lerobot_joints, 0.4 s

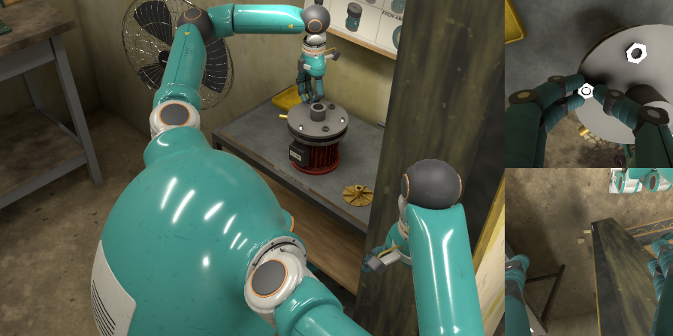R joints -45 97 114 134 -41 115 147, 182 -344 301, 0 0 -100, 0 100 0, 126, tips 0 -75 146, 12 74 147, -12 74 147. L joints 110 82 -80 97 -75 92 -56, 497 317 177, -1 1 -100, -11 -99 0, 8, tips 0 13 145, 12 -13 146, -12 -12 146. Torso joints 439. Base. Camera -272 -660 1024, 38 64 -66, 85 -53 -3
{"right_j1.pos": -45.0, "right_j2.pos": 97.1, "right_j3.pos": 114.4, "right_j4.pos": 133.6, "right_j5.pos": -41.3, "right_j6.pos": 114.8, "right_j7.pos": 147.1, "right_grip.pos": 100, "right_thumb_x.pos": 0.0, "right_thumb_y.pos": -74.9, "right_thumb_z.pos": 145.6, "right_index_x.pos": 11.5, "right_index_y.pos": 73.6, "right_index_z.pos": 146.7, "right_middle_x.pos": -11.5, "right_middle_y.pos": 73.6, "right_middle_z.pos": 146.7, "left_j1.pos": 109.8, "left_j2.pos": 82.0, "left_j3.pos": -79.6, "left_j4.pos": 97.3, "left_j5.pos": -74.6, "left_j6.pos": 92.3, "left_j7.pos": -56.3, "left_grip.pos": 6, "left_thumb_x.pos": 0.0, "left_thumb_y.pos": 12.5, "left_thumb_z.pos": 144.6, "left_index_x.pos": 11.5, "left_index_y.pos": -12.7, "left_index_z.pos": 145.8, "left_middle_x.pos": -11.5, "left_middle_y.pos": -11.6, "left_middle_z.pos": 146.3, "t1.pos": 438.6, "forward.pos": 0.0, "left.pos": 0.0, "turn_left.pos": 0.0}

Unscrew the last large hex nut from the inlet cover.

{"right_j1.pos": -45.0, "right_j2.pos": 97.2, "right_j3.pos": 114.4, "right_j4.pos": 133.6, "right_j5.pos": -41.3, "right_j6.pos": 114.8, "right_j7.pos": 147.2, "right_grip.pos": 100, "right_thumb_x.pos": 0.0, "right_thumb_y.pos": -74.9, "right_thumb_z.pos": 145.6, "right_index_x.pos": 11.5, "right_index_y.pos": 73.6, "right_index_z.pos": 146.7, "right_middle_x.pos": -11.5, "right_middle_y.pos": 73.6, "right_middle_z.pos": 146.8, "left_j1.pos": 110.4, "left_j2.pos": 81.9, "left_j3.pos": -80.6, "left_j4.pos": 96.4, "left_j5.pos": -74.4, "left_j6.pos": 91.9, "left_j7.pos": -3.0, "left_grip.pos": 0, "left_thumb_x.pos": 0.0, "left_thumb_y.pos": 6.3, "left_thumb_z.pos": 141.9, "left_index_x.pos": 11.5, "left_index_y.pos": -8.6, "left_index_z.pos": 144.2, "left_middle_x.pos": -11.5, "left_middle_y.pos": -6.3, "left_middle_z.pos": 144.5, "t1.pos": 438.6, "forward.pos": -0.1, "left.pos": -0.2, "turn_left.pos": 0.0}
